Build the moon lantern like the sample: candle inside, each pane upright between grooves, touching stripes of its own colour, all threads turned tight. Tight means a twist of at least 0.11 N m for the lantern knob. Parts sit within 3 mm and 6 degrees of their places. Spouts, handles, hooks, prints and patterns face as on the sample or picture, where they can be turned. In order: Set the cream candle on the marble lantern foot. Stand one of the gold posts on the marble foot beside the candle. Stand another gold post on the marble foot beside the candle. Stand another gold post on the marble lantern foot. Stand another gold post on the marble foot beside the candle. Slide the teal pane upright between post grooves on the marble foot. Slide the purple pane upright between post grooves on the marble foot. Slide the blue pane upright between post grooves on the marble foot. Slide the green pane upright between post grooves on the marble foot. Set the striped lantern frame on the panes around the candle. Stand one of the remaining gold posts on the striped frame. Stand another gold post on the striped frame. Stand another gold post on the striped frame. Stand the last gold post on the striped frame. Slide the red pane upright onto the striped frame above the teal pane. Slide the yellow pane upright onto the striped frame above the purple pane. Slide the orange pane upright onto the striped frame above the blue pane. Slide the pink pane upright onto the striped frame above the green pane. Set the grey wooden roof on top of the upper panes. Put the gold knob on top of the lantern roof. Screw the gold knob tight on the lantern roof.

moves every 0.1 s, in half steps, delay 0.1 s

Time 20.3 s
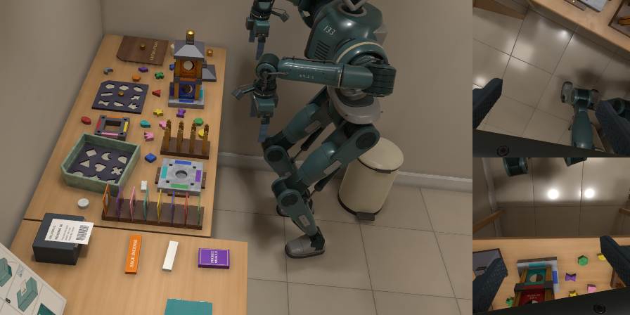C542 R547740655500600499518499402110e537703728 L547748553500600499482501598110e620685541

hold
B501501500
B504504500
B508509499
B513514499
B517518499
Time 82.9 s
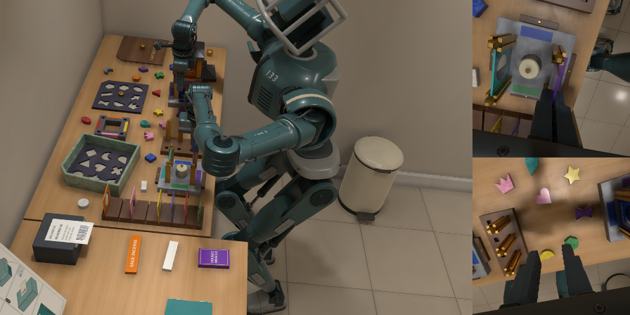C542 R484764622500600500502500600026e504703694 L501777554500600499600500496002e517712481

L500554500e495522506
L500540500
L500526500
L500512500
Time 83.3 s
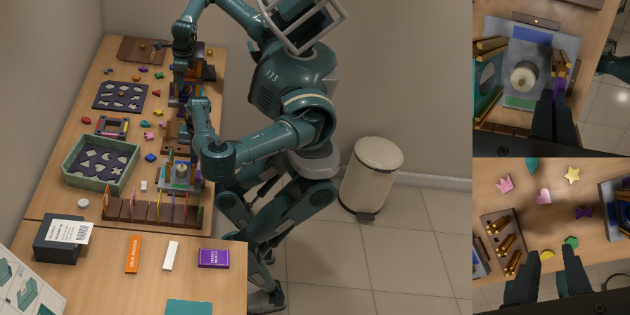C542 R484764622500600500502500600026e504703694 L501788554500600499600500496002e516718482

hold
hold
L500500500
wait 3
L500500500500500500519
hold
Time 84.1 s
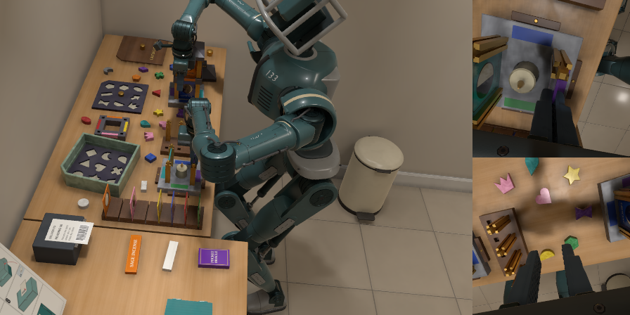C542 R484764622500600500502500600026e504703694 L501789554500600499600500496002e516719482

hold
hold
hold
hold
L500496500
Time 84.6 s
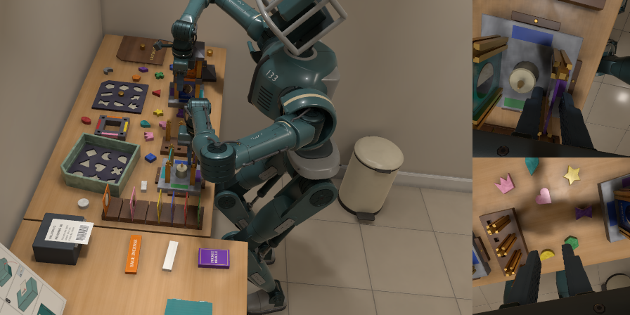C542 R484764622500600500502500600026e504703694 L501789554500600499600500496021e516719482

L500484500
L498466496
L496446489
L492440472
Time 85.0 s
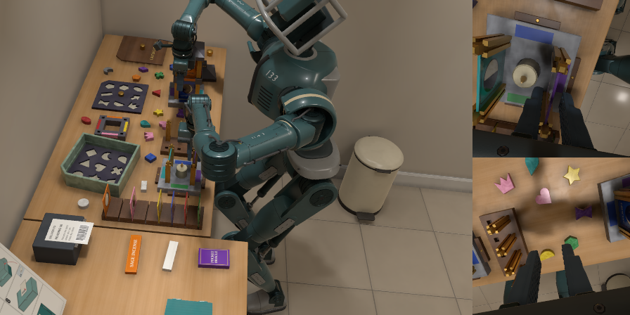C542 R484764622500600500502500600026e504703694 L501783554500600499600500496021e516717482

L484454439
L473470408
L466480392
L466486386e575496443
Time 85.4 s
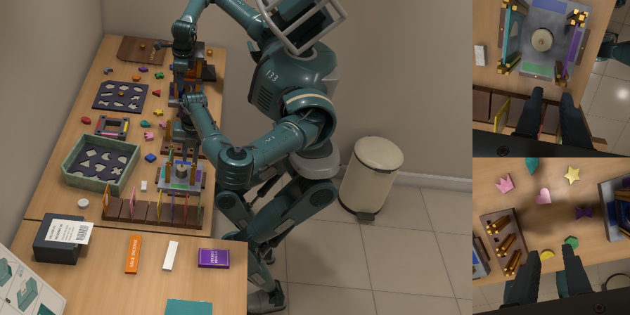C542 R484764622500600500502500600026e504703694 L497774539500600499600500496021e525713472

L467492388
L470508400
L477540425
L486568451
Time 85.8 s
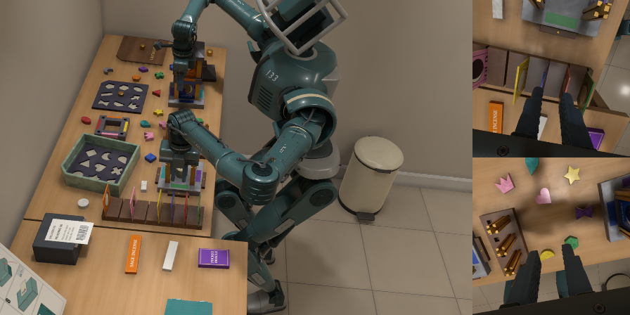C542 R484764622500600500502500600026e504703694 L490775516500600499600500496021e540714462

L493578478
L497572495
L500554500500498500500
L500534500e497506500
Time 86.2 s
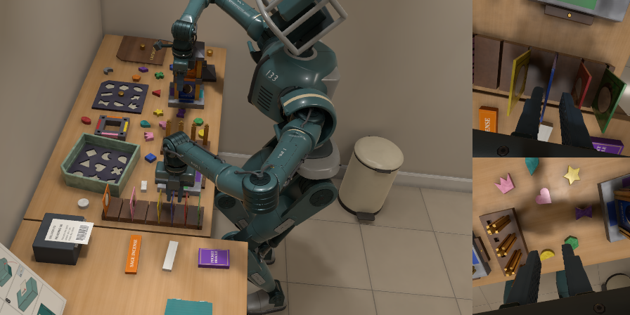C542 R484764622500600500502500600026e504703694 L489790512501600499600499496021e542720461

hold
hold
hold
hold
L500500500500500500479
